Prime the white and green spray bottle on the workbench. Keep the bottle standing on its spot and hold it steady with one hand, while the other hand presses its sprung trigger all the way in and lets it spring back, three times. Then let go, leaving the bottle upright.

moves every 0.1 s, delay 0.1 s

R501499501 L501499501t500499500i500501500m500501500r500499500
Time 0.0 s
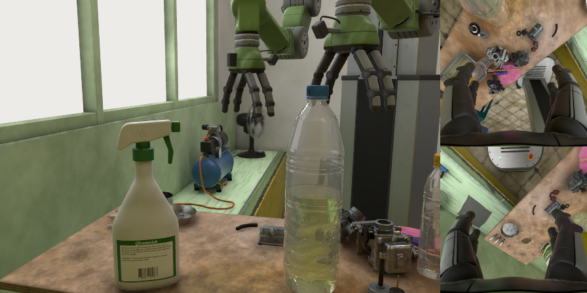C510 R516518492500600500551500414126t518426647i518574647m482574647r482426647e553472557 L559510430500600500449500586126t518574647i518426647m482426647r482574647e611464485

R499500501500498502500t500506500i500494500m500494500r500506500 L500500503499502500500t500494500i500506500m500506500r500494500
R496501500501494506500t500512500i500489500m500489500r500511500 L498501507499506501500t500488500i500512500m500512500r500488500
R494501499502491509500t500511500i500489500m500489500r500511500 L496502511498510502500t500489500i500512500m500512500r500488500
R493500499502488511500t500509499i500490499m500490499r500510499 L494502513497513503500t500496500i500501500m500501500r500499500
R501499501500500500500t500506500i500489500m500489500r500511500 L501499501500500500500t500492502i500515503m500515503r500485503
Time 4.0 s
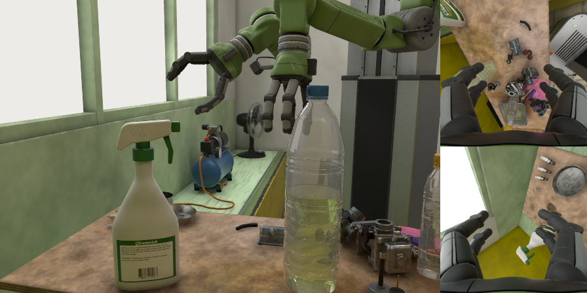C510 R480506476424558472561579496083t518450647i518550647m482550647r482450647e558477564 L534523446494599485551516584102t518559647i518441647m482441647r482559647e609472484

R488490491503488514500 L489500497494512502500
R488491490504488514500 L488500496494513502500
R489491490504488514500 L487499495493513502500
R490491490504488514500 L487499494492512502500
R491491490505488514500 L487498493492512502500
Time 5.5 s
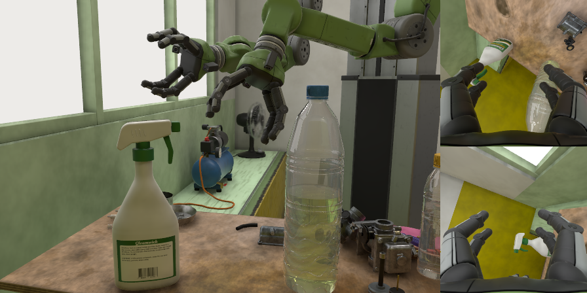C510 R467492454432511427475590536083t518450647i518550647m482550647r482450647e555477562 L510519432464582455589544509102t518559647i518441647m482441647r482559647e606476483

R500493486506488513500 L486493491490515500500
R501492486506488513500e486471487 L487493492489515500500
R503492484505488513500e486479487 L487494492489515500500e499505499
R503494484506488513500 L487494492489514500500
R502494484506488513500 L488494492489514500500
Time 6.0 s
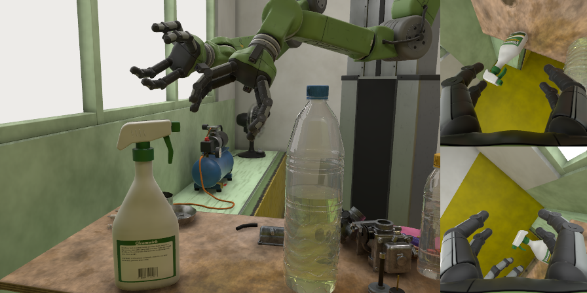C510 R467488445448504414446576536083t518450647i518550647m482550647r482450647e549464556 L502516426451573451587542475102t518559647i518441647m482441647r482559647e605477482

R502492484506488513500 L489494492490514499500
R504493484506488512500 L490495493490513499500
R504492485506488513500 L490494494489513500500
R504493486507488513500 L491494493489513500500
R504493485507488512500 L491494493490512500500
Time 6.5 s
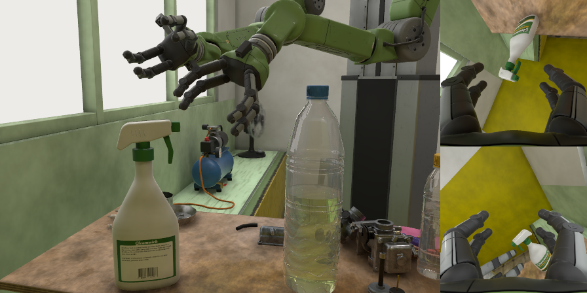C510 R469484436468504405422555529083t518450647i518550647m482550647r482450647e541458549 L495512422440564452578532446102t518559647i518441647m482441647r482559647e604478481

R503492485507488512500 L492494493490511500500
R503493486507488513500 L492494493489511501500
R503493488507488513500 L493494492489510501500
R503493489508488512500 L494494491489509501500
R503492489508489512500 L495494491489509501500
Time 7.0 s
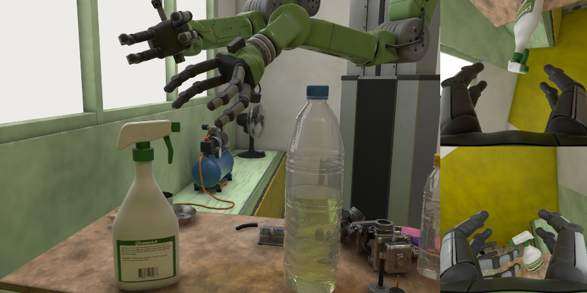C510 R471481428488511401406531515083t518450647i518550647m482550647r482450647e533452542 L490509417430554453564519426102t518559647i518441647m482441647r482559647e603479480

R502492490508489513500e485492488 L496493490489508501500e499499499
R501493492508489513500 L497493490489507501500e498500498
R500494494508490511500 L498493490489506501500e498501498
R500495496507491509500e488493491 L499494491491504501500e499501498
R500495498505494506500e492498493 L500494493493503501500e499500498
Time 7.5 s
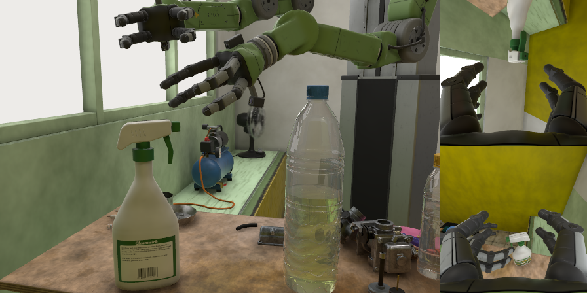C510 R472479423504525403400508498083t518450647i518550647m482550647r482450647e525447536 L487506411423543453553504415102t518559647i518441647m482441647r482559647e603479479

R501498500502497503500 Le499500499
hold
R501499501
hold
hold
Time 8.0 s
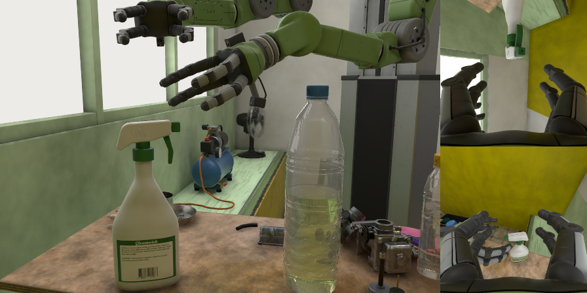C510 R472478422507528404400504494083t518450647i518550647m482550647r482450647e523446534 L487505410422541453552500414102t518559647i518441647m482441647r482559647e602479479

hold
R501498501 L500499502
R502498502
hold
hold
hold
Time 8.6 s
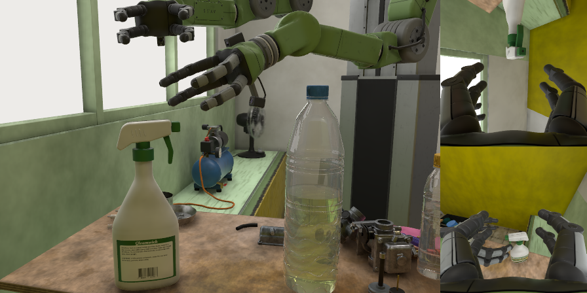C510 R473478422507528404400504494083t518450647i518550647m482550647r482450647e524447535 L487505410422541453552500414102t518559647i518441647m482441647r482559647e602479479

R501500501 L501500501
R501503501 L501504501e499504499
R501509501e500508499 L501509501e499511500
R500514501e499515499 L501514501e499516500
R500518501e499520499 L500518501e499520499
R501523501e499524499 L500523501e499524499
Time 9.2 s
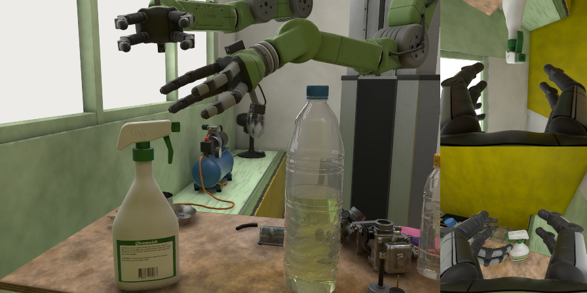C510 R473482422507528404400504494083t518450647i518550647m482550647r482450647e524450535 L487509410422541453552500414102t518559647i518441647m482441647r482559647e603483479

R501527501e499525499 L501526500e499525499
R501528501e499525499 L501527500e499524499
R501524501e499523499 L501524501e499523499
R501521501e499522499 L501522501e499522499
R501521501e499521499 L501521501e499522499
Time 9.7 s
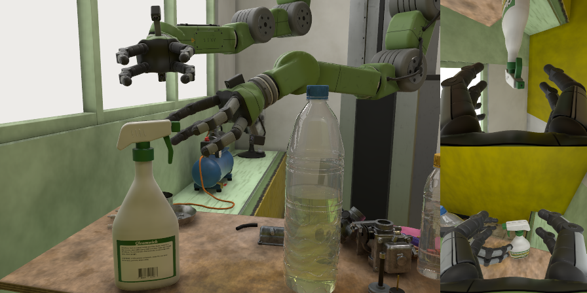C510 R473496422507528404400504494083t518450647i518550647m482550647r482450647e523464534 L487523410422541453552500414102t518559647i518441647m482441647r482559647e603496479

R500521501e499521499 L500521501e499522499
R500520501e499522499 L500520501e498522499
R500521501e499522499 L501522501e499522499
R501521501e500522499 L501521501e499522499
R501521501e500522499 L501521501e499522499
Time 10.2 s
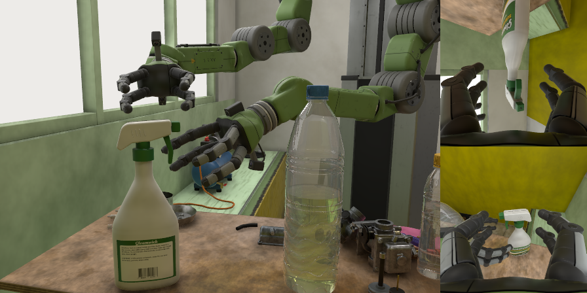C510 R472509422507528404400504494083t518450647i518550647m482550647r482450647e523476534 L487536410422541453552500414102t518559647i518441647m482441647r482559647e603508479

R501521501e500521499 L500521501e499522499
R501520501e499521499 L501521501e499522499
R501519501e500521499 L501519500e499522499
R501520501e500522499 L501520500e499522499
R501519501e500521499 L500519501e499522499
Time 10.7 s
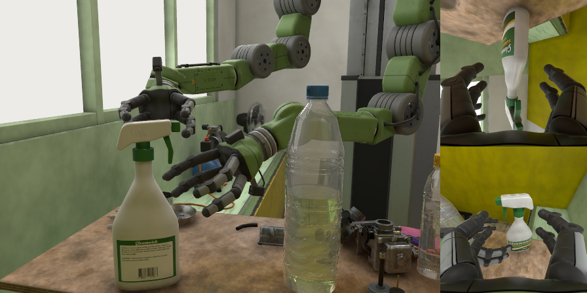C510 R473520422507528404400504494083t518450647i518550647m482550647r482450647e523488534 L487548410422541453552500414102t518559647i518441647m482441647r482559647e603520479

R500515500e500519500 L500515501e499521499
R500510501e500513499 L500509501e499514499
R501503501 Le499505499
L501500501
hold
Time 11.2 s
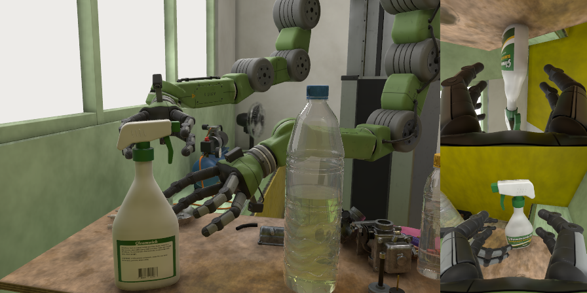C510 R472528422507528404400504494083t518450647i518550647m482550647r482450647e524496535 L487554410422541453552500414102t518559647i518441647m482441647r482559647e602529479

hold
hold
R501504490500499500500 L490505496500498500500
R502508478500497500500 L480511492500497500500
R501509472500497500500 L476514489500497500500
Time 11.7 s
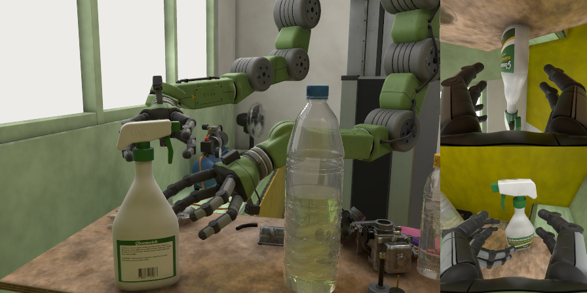C510 R473529419509528404400504492083t518450647i518550647m482550647r482450647e523496533 L484556409423541452553500415102t518559647i518441647m482441647r482559647e601529478

R502509471500498500500e487496475 L476514487e485497493
R504507475e491497478 L479511488500499500500e475494487
R504505480e493494481 L483507490t500496500i500502500m500502500r500498500e478492488
R503502486 L488504493t500494500i500508500m500508500r500492500
R503502491 L493503496i500504500m500504500r500496500
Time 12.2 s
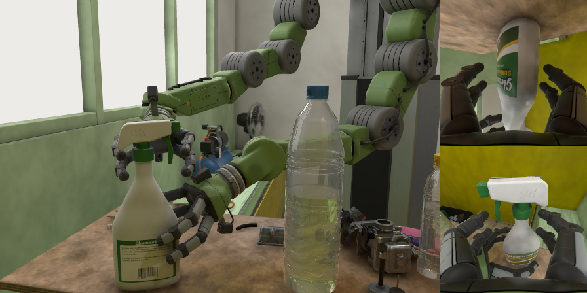C510 R474533405511528405401504489083t518450647i518550647m482550647r482450647e517493521 L473563402424541450555500417099t518557647i518442647m482442647r482558647e588526472

R502500496 L496501498i500504500m500504500r500496500
Li500504500m500504500r500496500
Lt500499500
Lt500495500i500506500m500506500r500494500
L501499501t500490500i500510500m500510500r500490500
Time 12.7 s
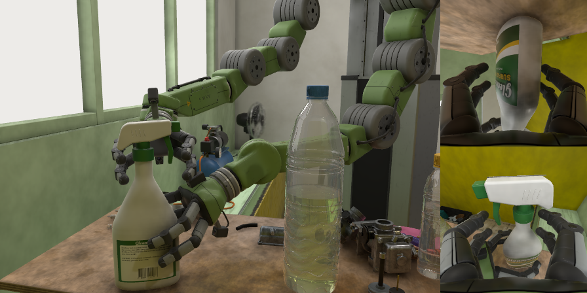C510 R475534403511528405401504490083t518450647i518550647m482550647r482450647e516492518 L471564401424541450555500417087t518553647i518450647m482450647r482550647e585525470

Lt500490500i500512500m500512500r500488500
Lt500492500i500512500m500512500r500488500
Lt500494500i500512500m500512500r500488500
Lt500495500i500512500m500499500r500488500
Lt500491500i500511500m500498500r500489500
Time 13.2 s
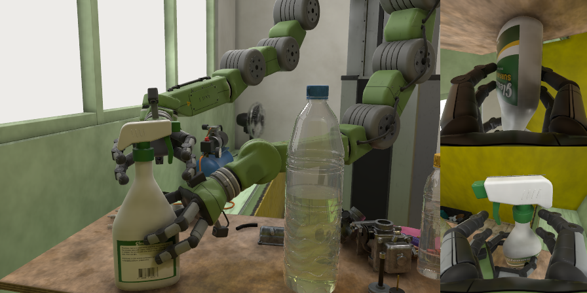C510 R474534403511528405401504490083t518450647i518550647m482550647r482450647e516492518 L471564401424541450555500417058t518540647i518466647m482462647r482535647e585525470

Lt500492499i500510498m500513498r500489498
Lt500484497i500524493m500527494r500477493
Lt500477493i500536486m500537488r500467487
Lt500477494i500535487m500535489
Lr500468488
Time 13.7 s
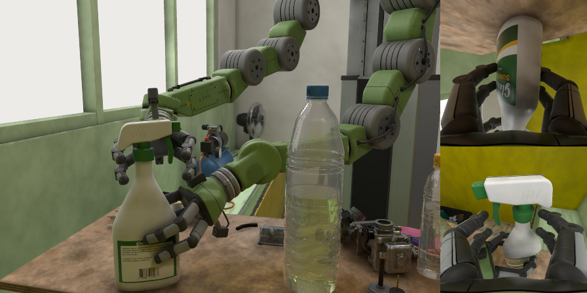C510 R474534403511528405401504490083t518450647i518550647m482550647r482450647e516492518 L471564401424541450555500417054t518537646i518467647m482464646r482532647e585525470

hold
Lm500534490
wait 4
R500499502
hold
hold
hold
R501498502500500501500t500507500i500496500m500496500r500504500
Rt500510500i500493500m500493500r500507500
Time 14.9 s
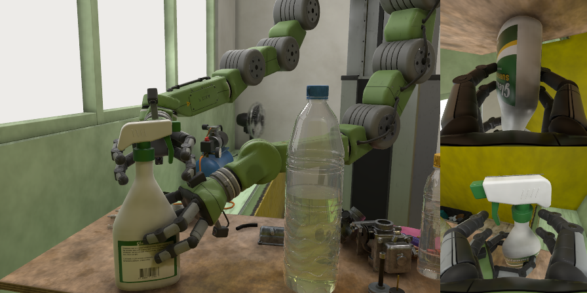C510 R474534403511528405401504490083t518450647i518550647m482550647r482450647e516492518 L471564401424541450555500417053t518537646i518467647m482464646r482531646e585525470

R501499502500499501500t500512500i500488500m500488500r500512500
Ri500488500m500488500r500512500
Rt500508500i500488500m500488500r500512500
Rt500499500i500488500m500488500r500512500
Ri500501500m500501500r500512500
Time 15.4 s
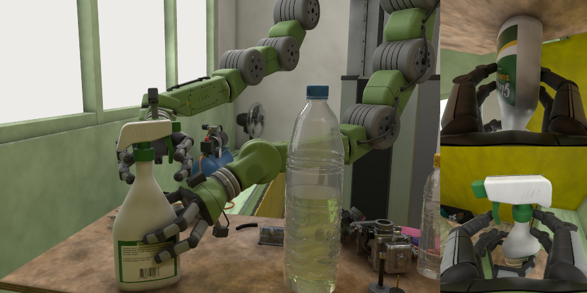C510 R474534403511528405401502489059t518462647i518537647m482537647r482464647e516492518 L471564401424541450555500417053t518537646i518467647m482464646r482531646e585525470

Rr500513499
Rt500508499i500491498m500491498r500507498
Rt500520496i500471492m500471492r500520492
Rt500530491i500456483m500456483r500531484
Rt500533489i500456481m500456481r500530483
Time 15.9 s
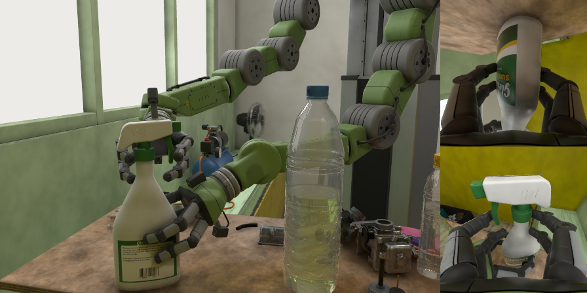C510 R474534403511528405401502489055t518462647i518534646m482534646r482482644e516491518 L471564401424541450555500417053t518537646i518467647m482464646r482531646e585525470

Ri500463484m500461483r500523488
Rt501526491i500463484m500461483
Rr500523487
hold
Rt501519494i500471490m500469489r500518491
Rt500507499i500489498m500489498r500507498
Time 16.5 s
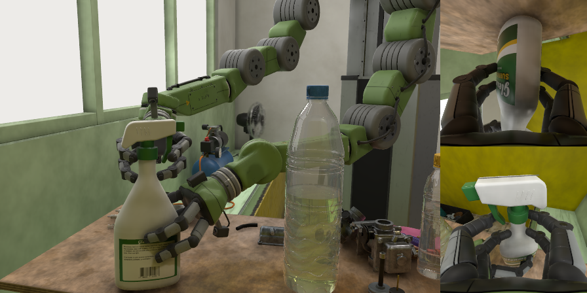C510 R474534403511529405401501489044t517469646i518529645m482530646r482488641e516491518 L471563401424541449555500417053t518537646i518467647m482464646r482531646e586526470

Rt500499500i500501500m500501500r500499500
Rt500499500m500501500
Rt500501500i500499500m500501500r500496501
Rt500503499i500497499r500496500
Rt500500499i500500499m500501500r500490502
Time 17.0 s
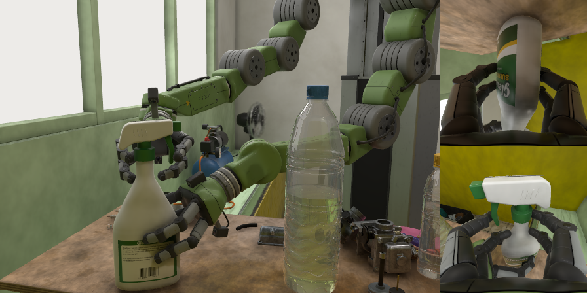C510 R474534403511528405401502489058t517461646i518536646m482536646r482487641e516492518 L471564401424541450555500417053t518537646i518467647m482464646r482531646e585525470

Rt501494500i500506500m500507500r500477504
Rt501493500i500507500m500509500r500476504
Ri500507500m500509500r500481503
Rt501500500i500503500m500502500r500490501
Rt500503500i500500501m500499500
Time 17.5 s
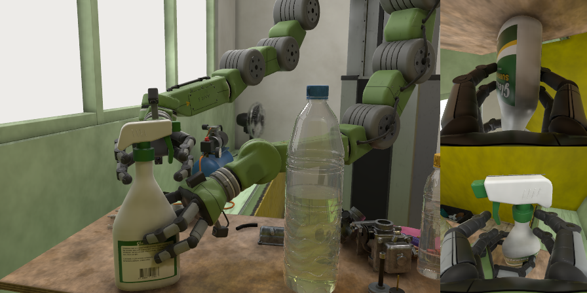C510 R474534403512528405401502489072t518455646i518543646m482545646r482461646e516492518 L471564401424541450555500417053t518537646i518467647m482464646r482531646e585525470

Ri500497500m500497500r500503500
Rt500508500i500491500m500492500r500510500
Rt500512500i500488500m500488500r500512500
Rt500512500i500488500m500488500r500512500
Rt500499500i500501500m500497500r500512500
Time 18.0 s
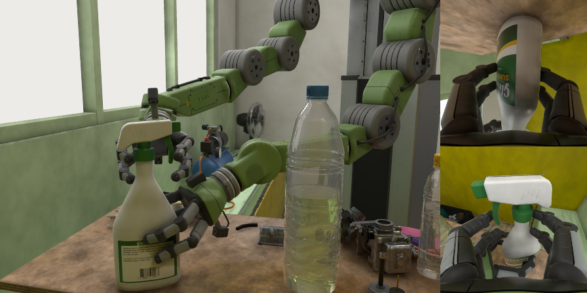C510 R474534403511528405401502489059t518462647i518537647m482537647r482469646e516492518 L471564401424541450555500417053t518537646i518467647m482464646r482531646e585525470

Rt500501500i500499500m500499500r500504500
Rt500514497i500482496m500482496r500513496
Rt500527493i500464489m500466489r500526488
Rt500535489i500454482m500455482r500535481
Ri500460484m500460484r500525487
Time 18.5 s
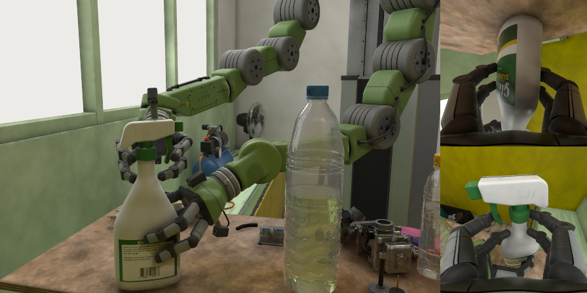C510 R474534403511528405401502489045t518468646i518530645m482530645r482489641e515492518 L471564401424541450555500417053t518537646i518467647m482464646r482531646e586525470

Rt501527490
Rt501526490
Rr500523488
Rt501520494i500471490m500470490r500518492
Rt500507499i500490498m500489498r500506498
Rt500499500i500501500m500501500r500499500
Rt500499500m500501500
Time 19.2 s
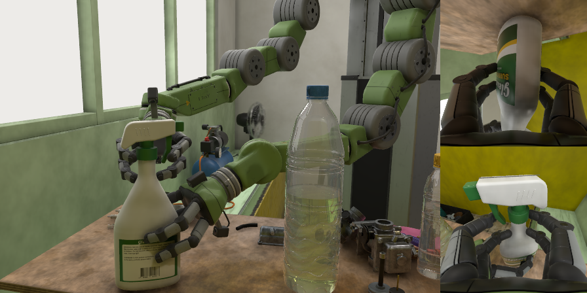C510 R474534403511529405401501489047t517468646i518531646m482531646r482490641e516491518 L471564401424541449555500417053t518537646i518467647m482464646r482531646e586525470

Rt500501500i500499500m500501500r500496501
Rt500503499i500497499m500499499r500496500
Rt500500499i500500499m500501500r500490502
Rt501494499i500507500m500508500r500477504
Rt501493500i500508501m500509501r500475505
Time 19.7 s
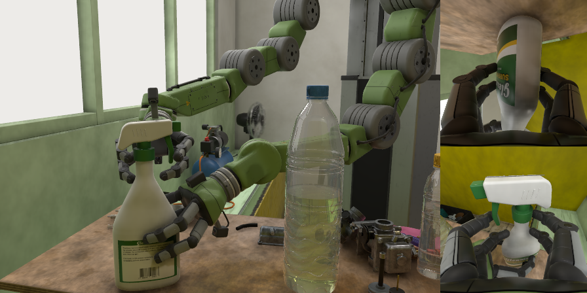C510 R474534403511528405401502489060t517461646i518538646m482537646r482482642e516492518 L471564401424541450555500417053t518537646i518467647m482464646r482531646e585525470

Rm500508500r500481503
Rt500500501i500501500m500501500r500489501
Rt500502500m500498500
Rt500503500i500498500r500504500
Rt500507500i500493500m500492500r500511500
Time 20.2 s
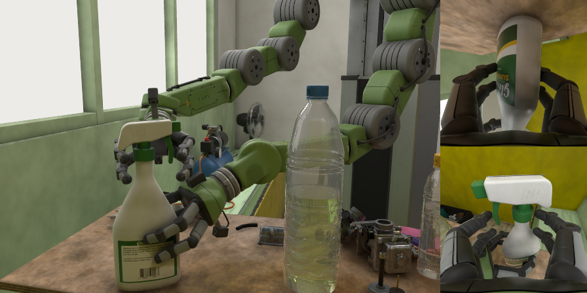C510 R474534403511528405401502489070t518457647i518543646m482544646r482459646e516492518 L471564401424541450555500417053t518537646i518467647m482464646r482531646e585525470

Rt500512500i500488500m500488500r500512500
Rt500512500i500488500m500488500r500512500
Rt500499500i500501500m500501500r500512500
Rt500502500i500498500m500498500r500501500
Rt500514497i500481496m500481496r500513496
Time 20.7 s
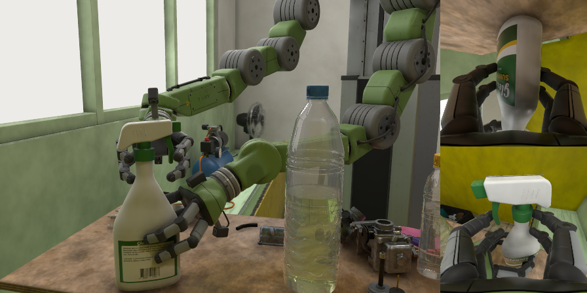C510 R474534403511528405401502489060t518462647i518538647m482538647r482476646e516492518 L471564401424541450555501417053t518537646i518467647m482464646r482531646e585525470

Rt500527493i500464489m500464489r500527488
Rt500535488i500455482m500455482r500537481
Rm500460483r500525486 Li500535487r500469490
Rt501527490i500463485m500462484
hold
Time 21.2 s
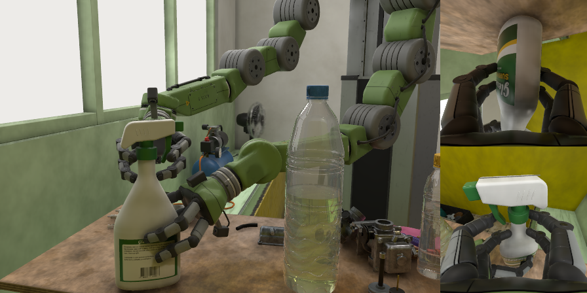C510 R474534403511529405401501489043t517470646i518529645m482530645r482489641e516491518 L471564401424541449555500417053t518537646i518467647m482464646r482531646e586525470

Ri500463484
Rt501520493i500471489m500470489r500518491
Rt500507499i500490498m500489498r500506498
Rt500499500i500500501m500501500r500499500
Rt500499500i500501500m500501500
Rt500501500i500500499m500501500r500496501
Rt500503499i500498499m500499500r500496501
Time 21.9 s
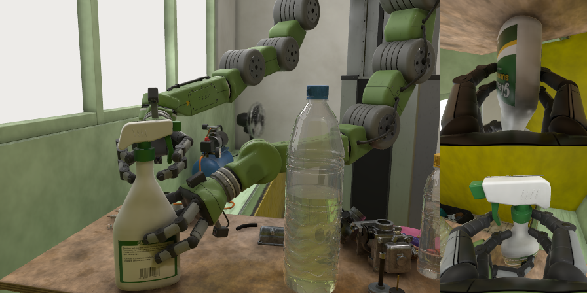C510 R474534403511528405401502489057t517463647i518536647m482535646r482489641e516492518 L471564401424541450555500417053t518537646i518467647m482464646r482532646e585525470

Rt500500499i500500499m500501500r500490502
Rt501494499i500506500m500508500r500477504
Rt501491500i500509500m500511500r500474504
Rt501492500i500509500m500511500r500479503
Rt500498500i500503500m500503500r500488501
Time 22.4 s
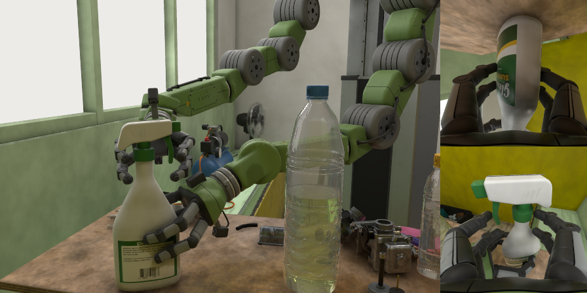C510 R474534403511528405401502489072t518455646i518543646m482545646r482465646e516492518 L471564401424541450555500417053t518537646i518467647m482464646r482532646e585525470

Rt500502500m500498500
Rt500499500i500502500m500501500r500494500 Lt500483496i500527491m500526494r500476493
Rt500492500i500508500m500507500r500489500 Lt500494499i500510498m500509499r500491499
Lt500501500i500499500m500499500r500501500
Rr500494500 Lt500501500i500499500m500499500r500501500
